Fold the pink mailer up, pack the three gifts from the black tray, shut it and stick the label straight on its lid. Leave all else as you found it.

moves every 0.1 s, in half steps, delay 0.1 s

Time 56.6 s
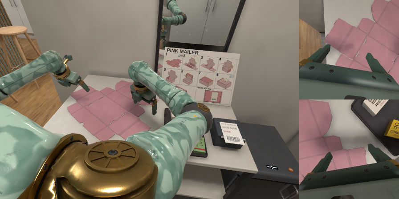C540 R501634392511599513577499436110e536582326 L410630424516589542593500464110e354594348

R500534500e513536509 L500532500e493546510
R500528497e515532511 L500528500e492546511
R500522497e513526509 L501522498e493538510
R500514500e508516506 L501514498e496524505
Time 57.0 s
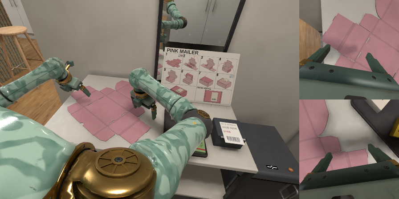C540 R501641392511599513577500436110e539590328 L410637424516589542593500464110e353604350

R498506499e505506504 L498506499e499512502
R500502497502500501500e503500500 L498502499501500498500
hold
R500502500500500500500
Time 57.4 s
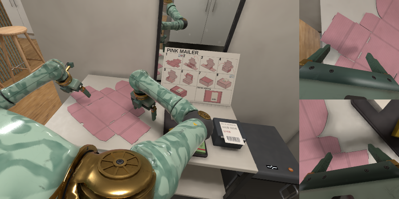C540 R501642392511598514577500436110e540592328 L410638424517589542593500464110e352608351

hold
R498500499
R500500497500500500460 L504502505502500501460
R498506499500500500460 L514508532510502497460
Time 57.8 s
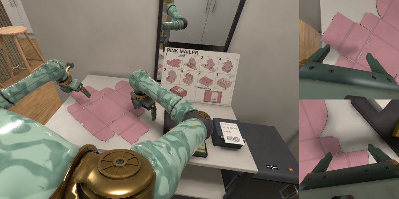C540 R501642392511598513577500436109e540591328 L410638424517589542593500464110e352608351

R500512500500500500460 L526514563515506493460
R499516502500500500460 L537520586521508491460
R499516502500500500460 L541522597525510489460
R497518500500500500471 L540524598528510488464
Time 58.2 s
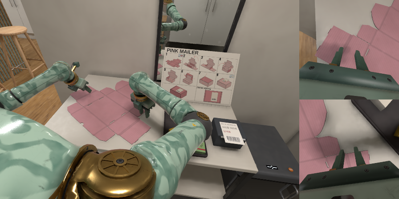C540 R500645392511599513576500436017e540593328 L416642438523583551592500460025e359607353

R497518500 L537524591525508489500
R499518502 L529522568520506492500
R500516500 L519518546514504495500
R498516499 L506516522
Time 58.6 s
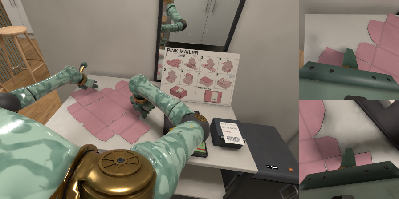C540 R500649393511599513577500436000e539595328 L423648455531573561589500455000e373603356

R498516499 L503514507504500498500
R500514497 L500514500503500500500
R501510498 L501510498
R500504500 L501506498
